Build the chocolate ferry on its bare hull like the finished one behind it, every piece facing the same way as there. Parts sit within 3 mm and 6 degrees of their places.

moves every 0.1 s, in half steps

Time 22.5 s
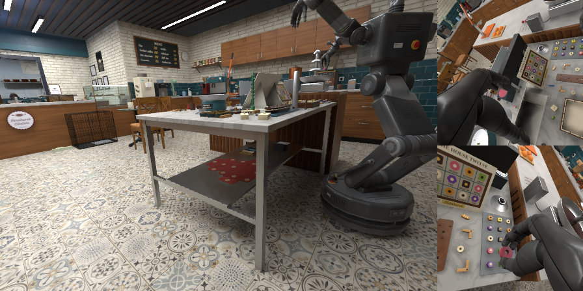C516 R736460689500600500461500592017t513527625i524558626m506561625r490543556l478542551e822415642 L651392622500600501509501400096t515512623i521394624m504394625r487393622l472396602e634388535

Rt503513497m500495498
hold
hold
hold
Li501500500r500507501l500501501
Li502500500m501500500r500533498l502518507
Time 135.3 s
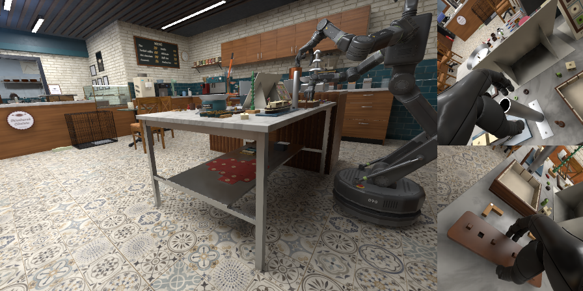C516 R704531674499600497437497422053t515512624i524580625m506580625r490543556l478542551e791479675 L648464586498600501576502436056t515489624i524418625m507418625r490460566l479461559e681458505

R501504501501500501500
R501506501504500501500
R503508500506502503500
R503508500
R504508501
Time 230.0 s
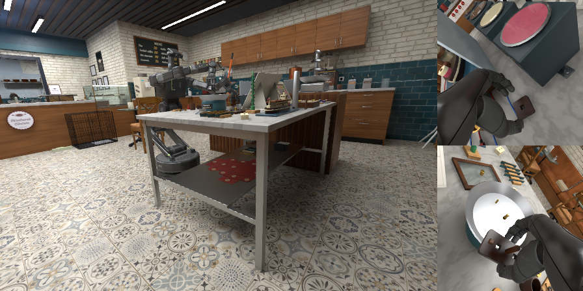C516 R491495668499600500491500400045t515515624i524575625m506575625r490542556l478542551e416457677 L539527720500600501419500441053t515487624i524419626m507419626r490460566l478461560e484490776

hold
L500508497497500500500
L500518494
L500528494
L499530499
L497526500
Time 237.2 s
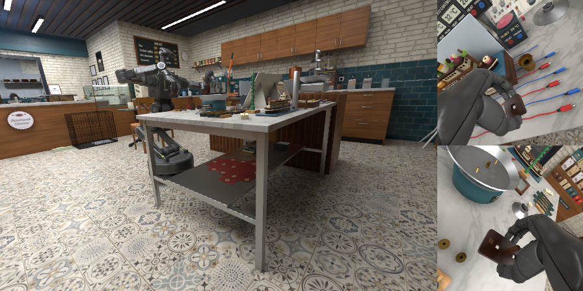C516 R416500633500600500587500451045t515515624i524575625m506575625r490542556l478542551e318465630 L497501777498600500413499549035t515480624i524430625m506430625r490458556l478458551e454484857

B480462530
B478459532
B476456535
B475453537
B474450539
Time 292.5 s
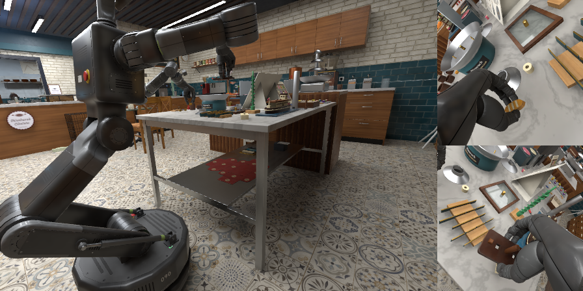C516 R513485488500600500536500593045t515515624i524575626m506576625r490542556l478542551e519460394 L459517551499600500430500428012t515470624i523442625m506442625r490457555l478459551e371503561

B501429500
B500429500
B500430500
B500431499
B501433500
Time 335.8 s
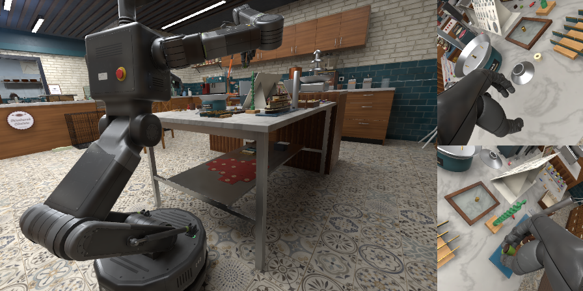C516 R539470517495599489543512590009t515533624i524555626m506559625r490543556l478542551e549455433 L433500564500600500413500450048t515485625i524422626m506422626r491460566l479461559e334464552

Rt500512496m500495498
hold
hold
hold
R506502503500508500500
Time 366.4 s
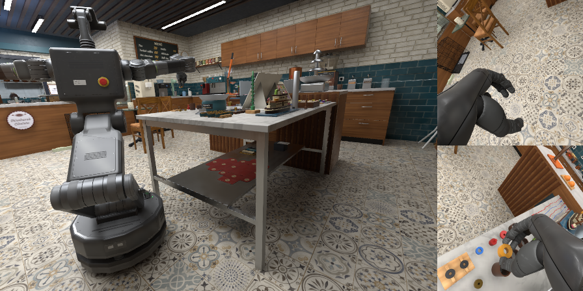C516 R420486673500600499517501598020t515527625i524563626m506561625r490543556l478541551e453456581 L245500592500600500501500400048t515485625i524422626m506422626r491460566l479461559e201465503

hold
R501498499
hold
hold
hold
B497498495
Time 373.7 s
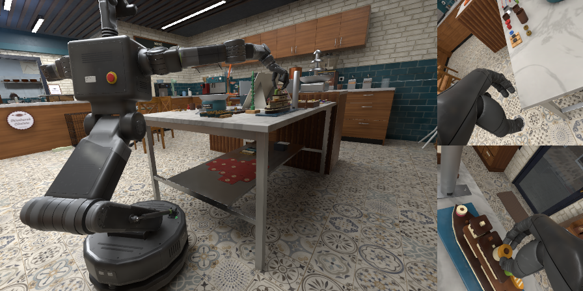C516 R592501536500600502599501483020t515527624i523563625m506561625r490543556l478541551e522461475 L346500591500600500451500413048t515485625i524422626m506422626r491460566l479461559e263465536

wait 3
Rt501505499i500497499m500499500
Rt500501500i500499500m500499500
R499496499t500499500i500501500m500501500
R499494499t500498500i500501500m500502500
R497486500t500498500i500502500m500503500
R497476500500498500500t500498500i500503500m500503500
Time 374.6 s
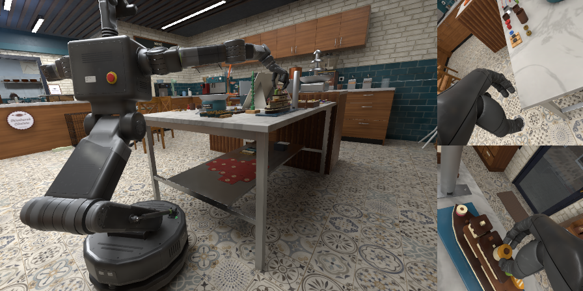C516 R592501536500600502599501483024t515525625i524564625m506563625r490543556l478541551e522461475 L346500591500600500451500413048t515485625i524422626m506422626r491460566l479461559e263465536

R496458499500494500500t500495500i500507500m500509500r500499502l500499502
R496440499500490500500t500497500r501497504l501497503
R490412502499478499500r500498506l501498505
R483392506499468499500i500502500r500499504e496470499
R469378512500462500500l500500503
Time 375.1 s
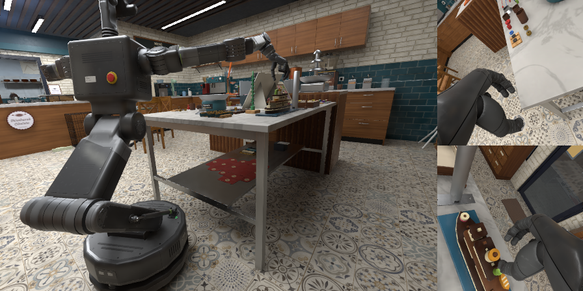C516 R591484537500600501600500497036t515521625i524571625m506572625r490540562l479539556e521457475 L346500591500600500451500413048t515485625i524422626m506422626r491460566l479461559e263465536

R454380516500460500500r500500502
R430394524500458500500r500500502l500500502
R410414532499458499500r500500502
R393442538497458500500r500500502l501500502
R380466543499458501500r500500502
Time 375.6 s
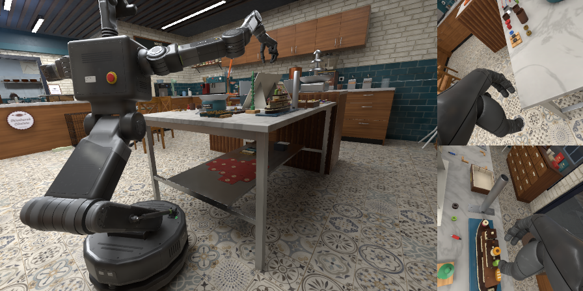C516 R573461543500600501595500532036t515521625i524572625m506572625r490540565l478539559e521453474 L346500591500600500451500413048t515485625i524422626m506422626r491460566l479461559e263465536

R375488546499458501500
R373502544500458500500e501506487
R375510546499458501500e500502489
R375516546500460503500
R373522547500458503500
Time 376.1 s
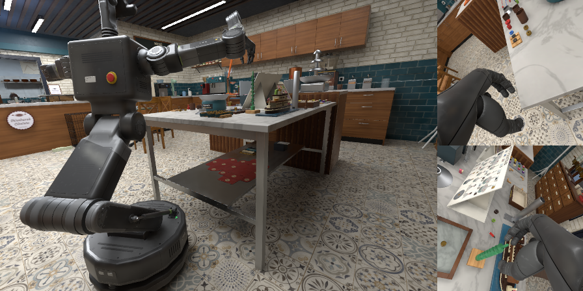C516 R542461554500600500577500563036t515521625i524572625m506572625r490540566l479539560e521454471 L346500591500600500451500413048t515485625i524422626m506422626r491460566l479461559e263465536

R375528546500458503500
R376532544500458503500
R375536546501458501500
R379540544501458501500
R382542544499458501500e497488523
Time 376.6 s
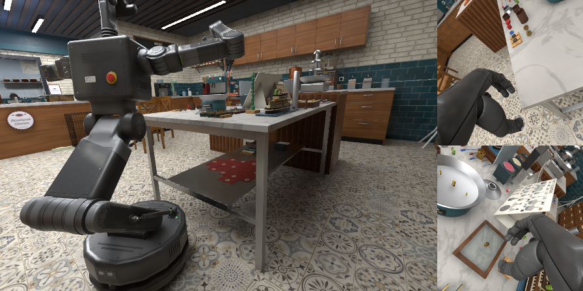C516 R511469564501600500549500587036t515521625i524572625m506572625r490540566l479539560e521454475 L346500591500600500451500413048t515485625i524422626m506422626r491460566l479461559e263465536

R383544543499460501500e496484530
R386544540501460501500e493484535
R404548532501466501500
R431548525501472501500
R461542515500482503500
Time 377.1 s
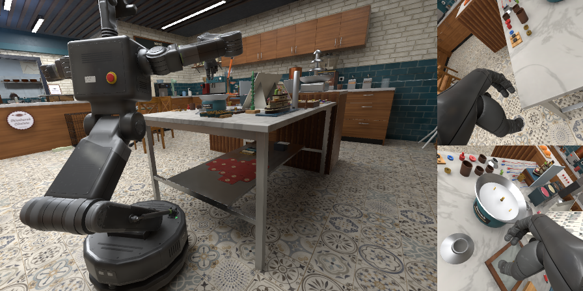C516 R487481573501600499520500598036t515521625i524572625m506572625r490540566l479539560e520452482 L346500591500600500451500413048t515485625i524422626m506422626r491460566l479461559e263465536

R482534505
R496518499501498501500
hold
hold
R499496499500500500500
hold
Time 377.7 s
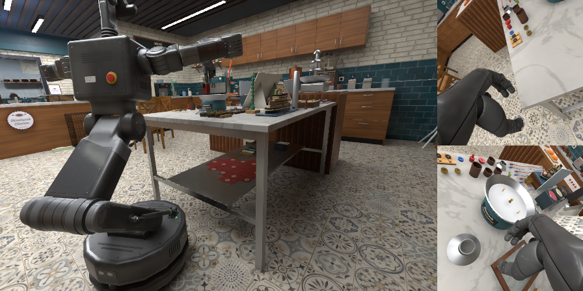C516 R484486573500600500517500599036t515521625i524572625m506572625r490540566l479539560e520453482 L346500591500600500451500413048t515485625i524422626m506422626r491460566l479461559e263465536

B500501499
B499504496
R499498499 B499508491
B498513486
B497517481
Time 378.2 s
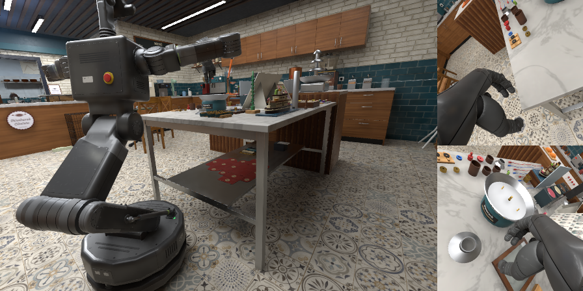C516 R484486570500600500520500598036t515521625i524572625m506572625r490540566l479539560e517453479 L346500592500600500448500415048t515485625i524422626m506422626r491460566l479461559e262465539

B497522477
B497526473
B496530468
B495533463
B495538459
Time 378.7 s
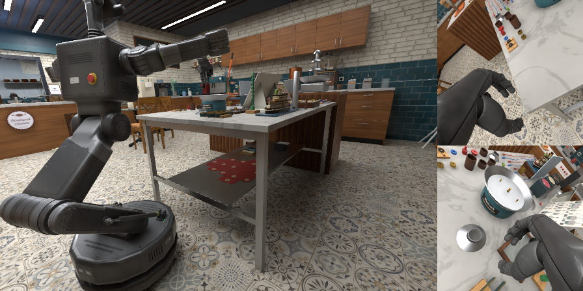C516 R480486559500600500531500595036t515521625i524572625m506572625r490540566l479539560e503453466 L345500597500600500438500421048t515485625i524422626m506422626r491460566l479461559e256465552

B495542455
B494546451
B494549447
B494552444
B494555440
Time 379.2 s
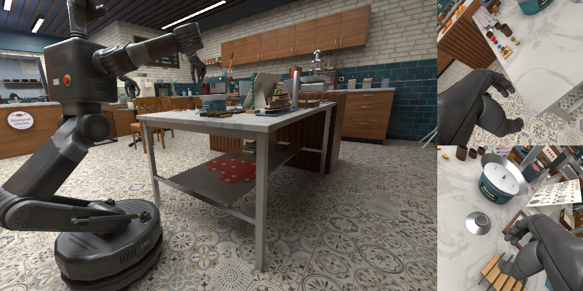C516 R469486542500600500548500588036t515521625i524572625m506572625r490540566l479539560e476453446 L344500604500600500425500434048t515485625i524422626m506422626r491460566l479461559e249465576

B494558437
B494561435
B493563432
B493565429
B493568426
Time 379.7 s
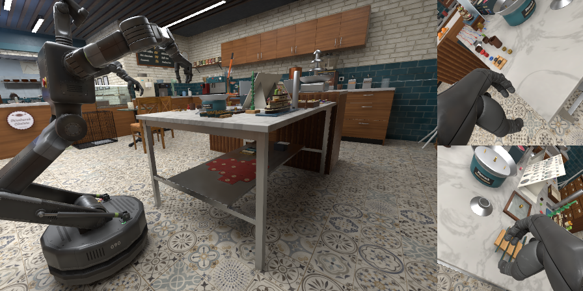C516 R452486522500600500568500573036t515521625i524572625m506572625r490540566l479539560e436453428 L346500613500600500411500455048t515485625i524422626m506422626r491460566l479461559e247465610

B493571424
B493573422
B493574420
B493575419
B493576419
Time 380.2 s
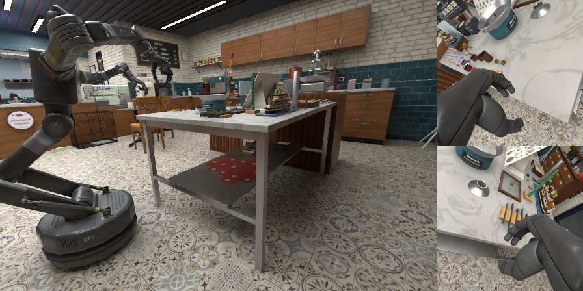C516 R426485506500600500586500550036t515521625i524572625m506572625r490540566l479539560e384453420 L351500624500600500402500483048t515485625i524422626m506422626r491460566l479461559e255465649

B494576419
B494577417
B493575418
B493577417
B493576419
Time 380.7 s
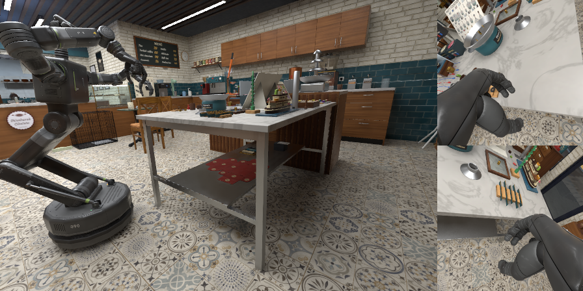C516 R395485497500600500598500522036t515521625i524572625m506572625r490540566l479539560e330453429 L359500632500600500401500513048t515485625i524422626m506422626r491460566l479461559e275465685

B493575419
B493573421
B493573422
B493572423
B493570424
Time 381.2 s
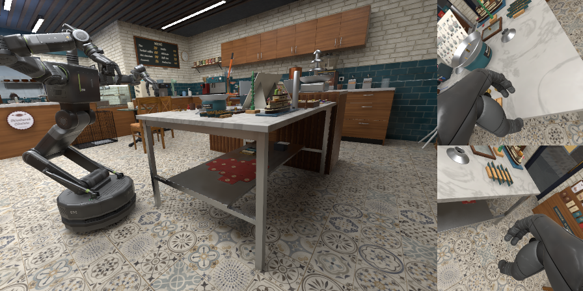C516 R365485499500600500600500493036t515521625i524572625m506572625r490540566l479539560e282453452 L369500638500600500409500541048t515485625i524422626m506422626r491460566l479461559e303465713

B493568426
B494565430
B494565431
B494561434
B493559436
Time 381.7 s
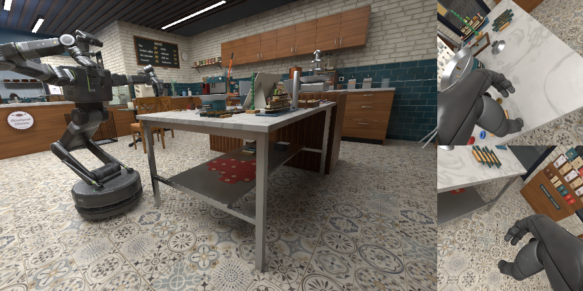C516 R340485507500600500595500468036t515521625i524572625m506572625r490540566l479539560e247453483 L379500641500600500422500563048t515485625i524422626m506422626r491460566l479461559e335465730

B494556439
B494552444
B494549447
B494546451
B495542455
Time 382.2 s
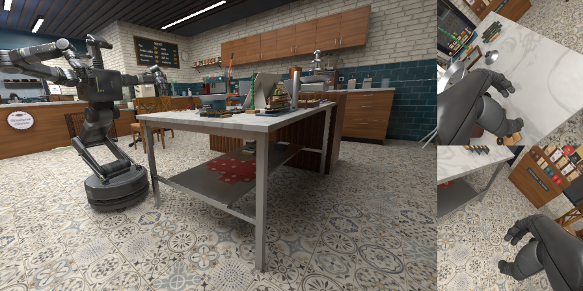C516 R322485518500600500587500450036t515521625i524572625m506572625r490540566l479539560e225453513 L387500641500600500436500577048t515485625i524422626m506422626r491460566l479461559e362465737

B495538459
B496534463
B496530467
B496526472
B497522476
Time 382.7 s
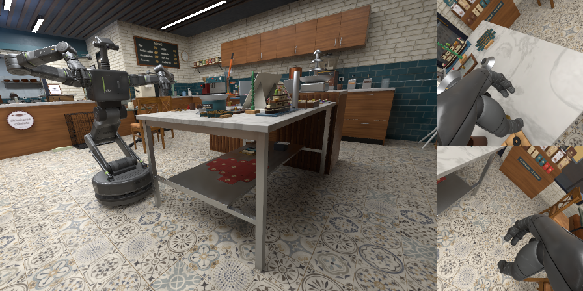C516 R312486526500600500580500440036t515521625i524572625m506572625r490540566l479539560e215453535 L392500640500600500446500584048t515485625i524422626m506422626r491460566l479461559e380465739

B498517481
B498513486
B498508491
B499504496
B500504501
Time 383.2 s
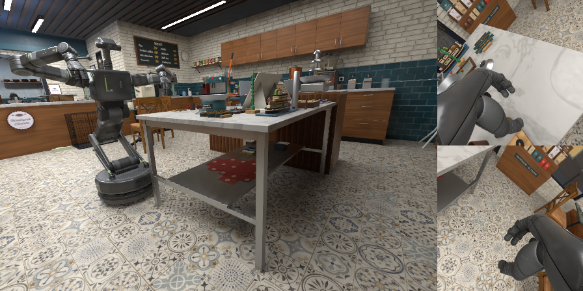C516 R309485529500600500577500437036t515521625i524572625m506572625r490540566l479539560e212453543 L393500640500600500449500586048t515485625i524422626m506422626r491460566l479461559e387465739

B501512508
B501523515
B501534523
B502543529
B502552535
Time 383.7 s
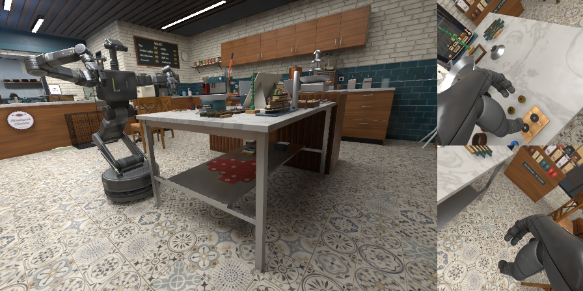C516 R330485544500600500582500443036t515521625i524572625m506572625r490540566l479539560e230453549 L406500662500600500443500582048t515485625i524422626m506422626r491460566l479461559e390465757

B502558539
B501563543
B501565545
B501566545
B502566545
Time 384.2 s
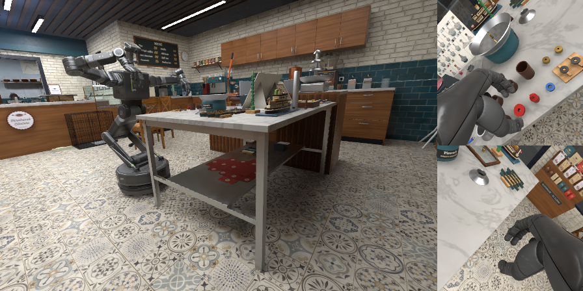C516 R370486582500600500590500457036t515521625i524572625m506572625r490540566l479539560e269453571 L426500710500600500430500572048t515485625i524422626m506422626r491460566l479461559e396465800

B502564543
B502559540
B501553536
B501545531
B501537525
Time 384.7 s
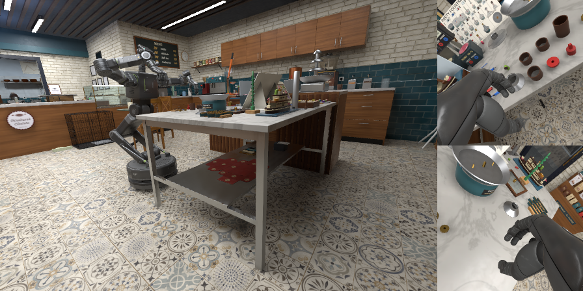C516 R399485619499600500595500469036t515521625i524572625m506572625r490540566l479539560e302453595 L437500754500600499421500562048t515485625i524422626m506422626r491460566l479461559e395465840

B501527518
B501516511
B501506505
B505505505
B512513511
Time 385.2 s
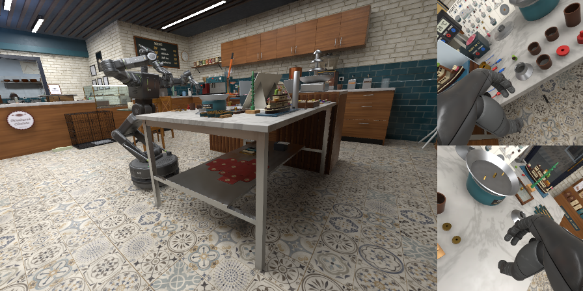C516 R406486627500600501596500472036t515521625i524572625m506572625r490540566l479539560e311453603 L439500763501600500419500559048t515485625i524422626m506422626r491460566l479461559e394465851

B520523520
B526532527
B532539533
B537545538
B540548542
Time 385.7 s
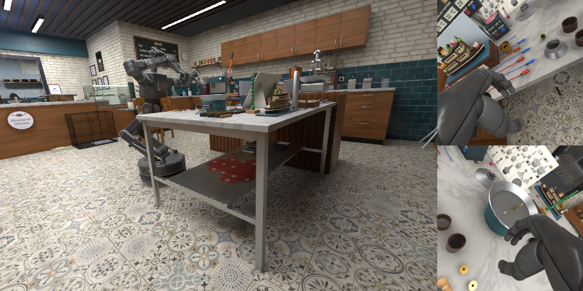C516 R439485654500600500599500484036t515521625i524572625m506572625r490540566l479539560e344453616 L457500793500600500413500549048t515485625i524422626m506422626r491460566l479461559e400465873

B542551544
B543553545
B543553546
B541552545
B538548541
